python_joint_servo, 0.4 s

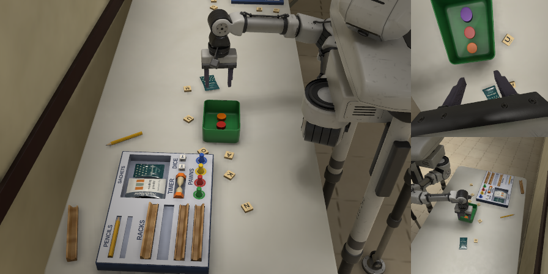R joints 107 99 -76 116 104 -98 -83, 526 -310 110, 0 1 -100, 100 8 0, 63. Torso joints 472. Base. Camera 532 954 1056, 2 -73 -69, -100 -3 1
arm.servo_j([1.860, 1.722, -1.335, 2.030, 1.819, -1.715, -1.444])
arm.gripper.move(0.063)
torso.move(0.472)
base.move(0.000, 0.000, 0.000)

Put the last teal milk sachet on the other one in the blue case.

arm.servo_j([1.803, 1.703, -1.429, 1.745, 1.727, -1.690, -1.817])
arm.gripper.move(0.067)
